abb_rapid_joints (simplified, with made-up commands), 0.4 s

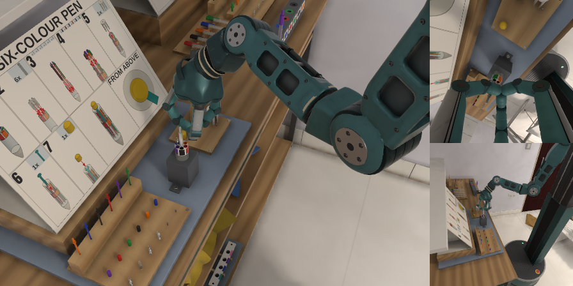R joints 27 7 91 33 -63 147, 475 -108 137, 10 19 -98, -99 -6 -11, 1, tips 0 -9 135, 7 4 135, -7 4 136. Torso joints 834. Base. Camera 146 419 760, 32 -61 -73, -89 -46 0
MoveAbsJ [27.3,7.0,90.8,33.2,-63.2,147.0], v10, fine, tool0;
g_MoveTo 0.6;
Set_thumb [0.0,-8.6,135.1];
Set_index [7.4,4.3,135.0];
Set_middle [-7.5,4.3,135.5];
Set_torso [833.8];
Set_base [0.0,0.0,0.0];

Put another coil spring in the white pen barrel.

MoveAbsJ [26.0,7.2,89.1,32.6,-61.0,147.8], v30, fine, tool0;
g_MoveTo 0.0;
Set_thumb [0.0,-2.8,130.9];
Set_index [-0.8,-0.3,128.2];
Set_middle [1.5,-0.7,128.6];
